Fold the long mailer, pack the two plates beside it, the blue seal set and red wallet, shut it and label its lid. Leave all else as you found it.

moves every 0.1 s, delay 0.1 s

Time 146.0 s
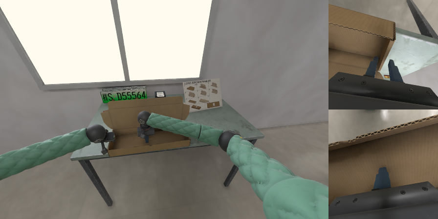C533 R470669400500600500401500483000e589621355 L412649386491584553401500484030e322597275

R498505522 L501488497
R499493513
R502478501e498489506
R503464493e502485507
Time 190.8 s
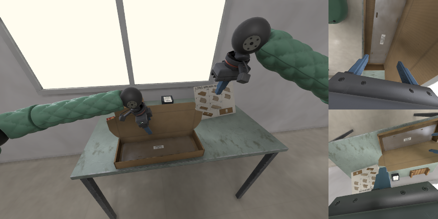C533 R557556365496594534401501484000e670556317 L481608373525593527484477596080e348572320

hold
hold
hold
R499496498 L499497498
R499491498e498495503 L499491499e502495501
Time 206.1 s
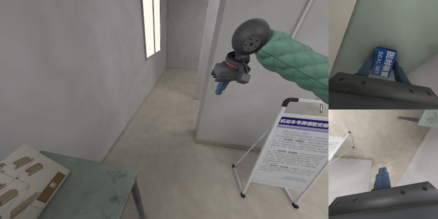C533 R558556366496594534401501484000e672556317 L266697318500600500405500469053e306569222

hold
L501498499500500500497
hold
hold
hold
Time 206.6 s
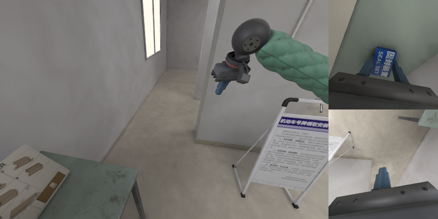C533 R558556366496594534401501484000e672556317 L266697318500600500405500469049e306569222

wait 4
L501481498
L501464498
L501449498
L502443500
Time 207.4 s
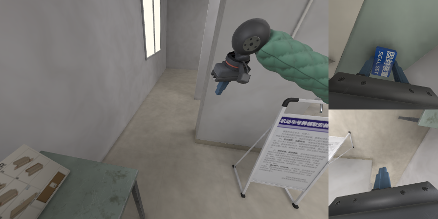C533 R558556366496594534401501484000e672556317 L267689318500600500405500469049e306567218

L501440499
L501441500
L501441500
L500440500
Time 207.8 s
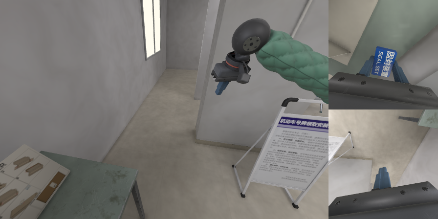C533 R558556366496594534401501484000e672556317 L267665318500600500405500469049e306560209

L501440499
L501441498e500497491
L502442499e500499494
L502441499e500499496
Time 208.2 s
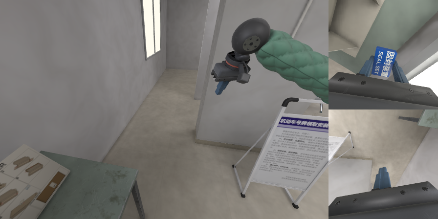C533 R558555366496594534401501484000e672556317 L267641318500600500405500469049e307555202

L505441501e500499499
L508443501
L518446503
L528453506500501500500
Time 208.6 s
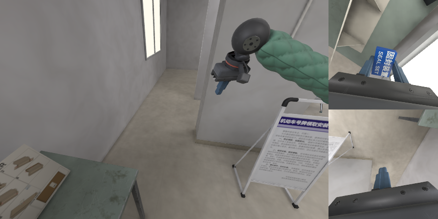C533 R558556366496594534401501484000e672556317 L269618319500600500405500469049e308555198

L540463509500502500500
L548474511500502500500
L554485512500502500500
L556493512500503500500
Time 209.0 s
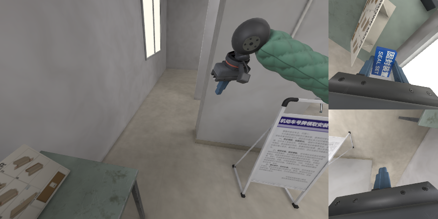C533 R558556366496594534401501484000e671556317 L285604323499600500404499471049e308554198

L556497512
L556499513500502499500
L557499513500502499500
L558499513500503499500
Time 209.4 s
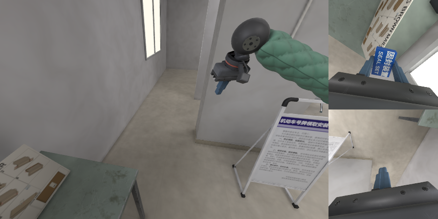C533 R558556366496594534401501484000e671556317 L308604329499600500403499474049e307554201

L557498512500503500500
L557498512
L556497512500502499500
L556498513500503499500
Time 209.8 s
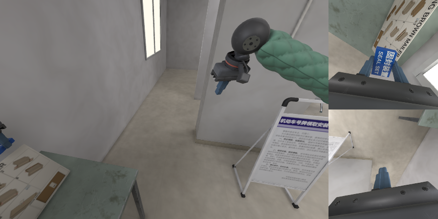C533 R558556366496594534401501484000e671556317 L331604334499600500403499478049e306556209

L558499513
L557499513500502500500
L556498512500502500500
L557498512500503500500
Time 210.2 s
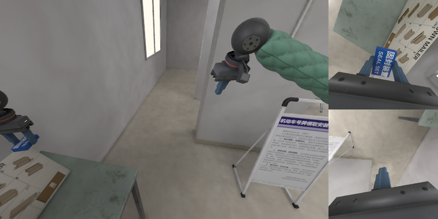C533 R558556366496594534401501484000e671556317 L354604340499600500402499481049e305559221

L557498512
L556498512500502499500e504499548
L556498513500503499500e506496550
L554497512
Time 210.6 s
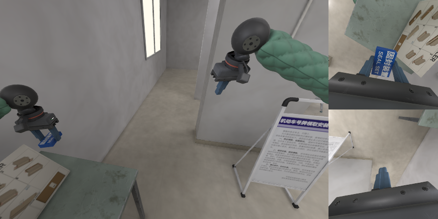C533 R558556366496594534401501484000e671556317 L376604345500600500401500484049e306563238

L537498507
L514498502
hold
hold
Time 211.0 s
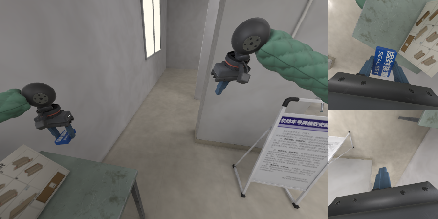C533 R558556365496594534401501484000e670556316 L388604347500600500401500486049e308562250

hold
hold
L500499499
hold
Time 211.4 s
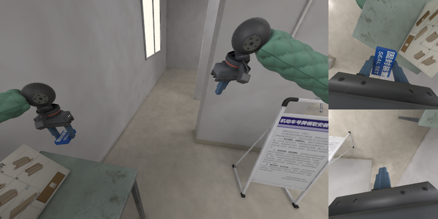C533 R558556366496594534401501484000e671556317 L388604348500600500401500486049e308562251

L500499499
hold
hold
hold
B499500502
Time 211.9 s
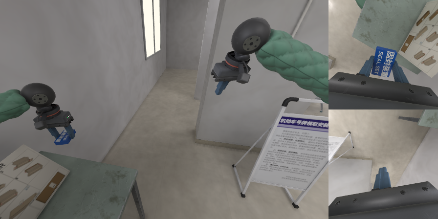C533 R558556365496594534401501484000e671556317 L388604347500600500401500486049e308562250

B496502507
B491504515
B486506524
B481508532
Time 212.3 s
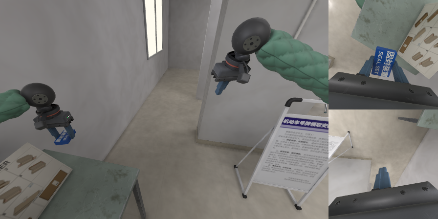C533 R558556365495594534401501484000e670556315 L387604347500600499401500486049e307562249

B476510541
B471511549
B467512556
B463514563
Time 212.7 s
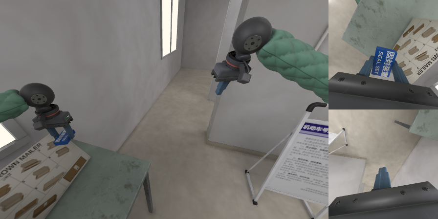C533 R558556365496594534401501484000e671556316 L388604346500600500401500486049e308562249

B460515568
B456516574
B454517578
B452517581
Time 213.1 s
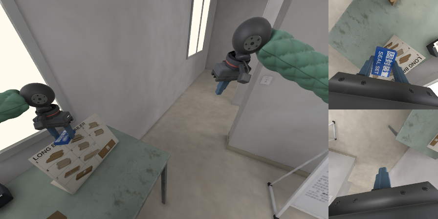C533 R558556365496594534401501484000e671556315 L388604347500600500401500486049e308562249

B450518584
B448519587
B449518586
B449518586
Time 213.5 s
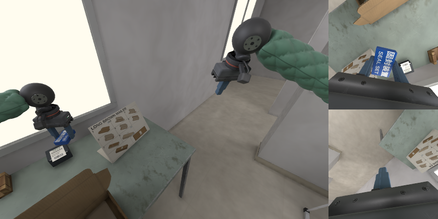C533 R558556365496594534401501484000e671556316 L388604347500600500401500486049e308562249

B448518588
B449518586
B450517584
B452517580
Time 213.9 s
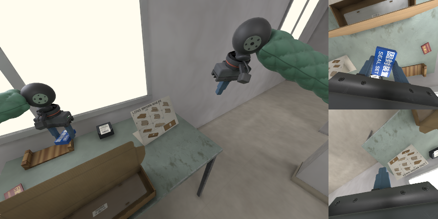C533 R558556365496594534401501484000e672556316 L388604347500600500401500486049e309562250

B455517576
B459515570
B462514564
B466513557
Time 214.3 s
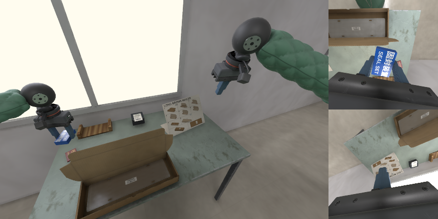C533 R558555366496594534401501484000e672556317 L388604348500600500401500486049e309562251

B469512553
B474510544
B479508536
B484506528
